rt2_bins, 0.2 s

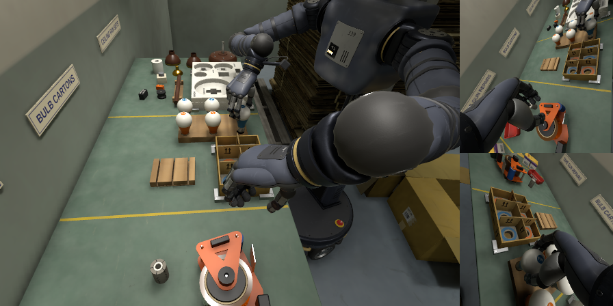R 467 2 107, 0 0 -100, 86 50 0, 49, tips 15 11 124, 24 75 125, 6 75 125, -10 40 64, -21 39 57. L 629 448 252, 0 0 -100, -50 86 0, 27, tips 15 -26 124, 21 -68 125, 4 -68 125, -13 -68 122, -27 -71 109. Camera 774 657 574, -28 -68 -67, -94 35 4

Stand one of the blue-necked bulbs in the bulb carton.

0 130 132 158 129 129 128 164 128 130 128 128 126 128 128 125 128 128 128 126 129 128 127 128 128 128 128 128 128 185 128 128 128 128 128 128 128 128 128 128 128 128 128 128 128
